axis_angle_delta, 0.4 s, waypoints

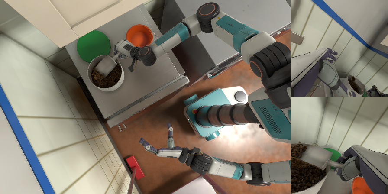R 430 -612 128, 34 -17 -92, 26 -93 27, 6, tips 14 37 121, 23 60 122, 5 57 121, -8 28 64, -17 31 56. L 470 -168 317, 0 -96 -26, -99 3 -13, 93, tips 20 20 118, 24 -117 111, 5 -107 122, -13 -105 120, -28 -102 98. Camera 478 -232 1207, -6 -10 -99, -87 50 0

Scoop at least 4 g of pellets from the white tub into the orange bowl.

right position: -0.7 0.4 0.4; rotation: 0.21 -0.98 0.00 12.3; gripper: 0.0; thumb: 0.4 2.3 -1.1; index: -0.2 -1.3 -0.5; middle: 0.0 -0.8 -0.4; ring: 0.0 0.0 -0.1; little: 0.1 0.0 0.1
left position: 0.0 0.0 0.0; thumb: 0.0 0.0 0.0; index: 0.0 0.0 0.0; middle: 0.0 0.0 0.0; ring: 0.0 0.0 0.1
